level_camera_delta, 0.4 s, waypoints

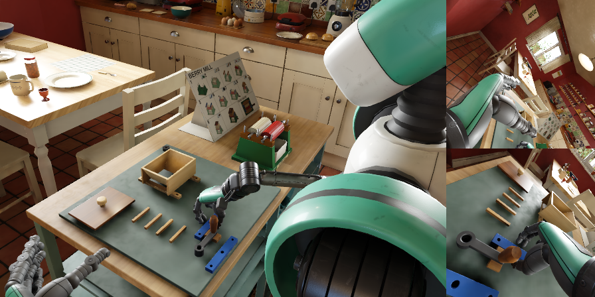R -2 711 747, 1 100 0, -85 1 52, 34, tips 15 23 125, 24 71 125, 6 72 125, -10 40 66, -21 39 60. L -213 415 363, 22 -8 97, 97 -12 -23, 96, tips 15 12 123, 21 -106 124, 4 -106 125, -13 -107 122, -28 -104 102. Base. Camera 738, 3 52 85, 100 -5 0

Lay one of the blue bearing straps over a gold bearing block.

R500501500500500500488t501507500i500494500m500494500r500499500l501500500 L500500500 B500500500
